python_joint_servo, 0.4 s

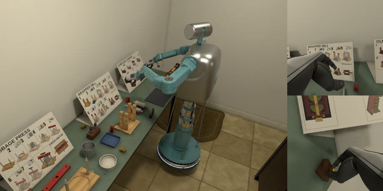R joints 56 43 -76 62 26 -33 20, 609 -409 43, 18 -47 -87, 94 35 0, 4, tips 15 31 124, 17 56 125, 7 44 68. L joints 37 90 -43 129 49 -48 95, 449 347 277, 25 -43 -87, -87 -50 0, 26, tips 15 -19 124, 15 -75 125, 6 -44 74. Torso joints 404. Base. Camera -246 1670 1175, 33 -76 -56, -90 -44 7
right.servo_j([0.969, 0.747, -1.331, 1.076, 0.450, -0.573, 0.356])
right.gripper.move(0.004)
right.move_thumb(0.015, 0.031, 0.124)
right.move_index(0.017, 0.056, 0.125)
right.move_middle(0.007, 0.044, 0.068)
left.servo_j([0.652, 1.565, -0.759, 2.244, 0.858, -0.837, 1.655])
left.gripper.move(0.026)
left.move_thumb(0.015, -0.019, 0.124)
left.move_index(0.015, -0.075, 0.125)
left.move_middle(0.006, -0.044, 0.074)
torso.move(0.404)
base.move(0.000, 0.000, 0.000)

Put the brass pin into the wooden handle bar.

right.servo_j([0.980, 0.767, -1.328, 1.114, 0.461, -0.598, 0.350])
right.gripper.move(0.000)
right.move_thumb(0.016, 0.041, 0.121)
right.move_index(0.018, 0.047, 0.123)
right.move_middle(0.007, 0.044, 0.064)
left.move_middle(0.006, -0.044, 0.075)
